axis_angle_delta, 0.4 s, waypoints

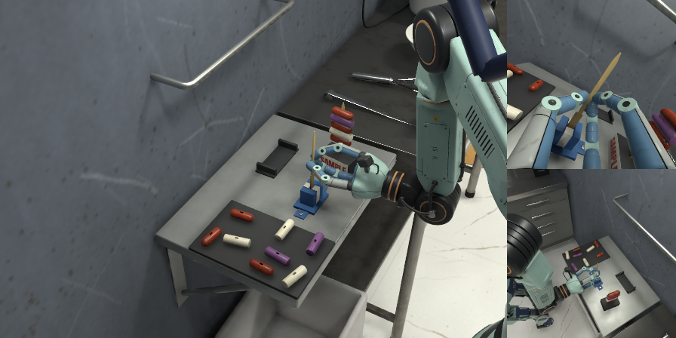R 477 -160 922, 98 20 1, 21 -98 -1, 5, tips 0 -14 147, 8 5 146, -7 5 146. Base. Camera -53 632 1718, 50 -57 -65, -77 -64 -4

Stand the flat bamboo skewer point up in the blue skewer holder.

position: 0.0 0.0 -1.4; rotation: -0.69 0.66 -0.29 0.1; gripper: 0.7; thumb: 0.0 -0.1 -0.1; index: 0.4 0.2 0.0; middle: -0.4 0.1 -0.1
base: 0.0 0.0 0.0
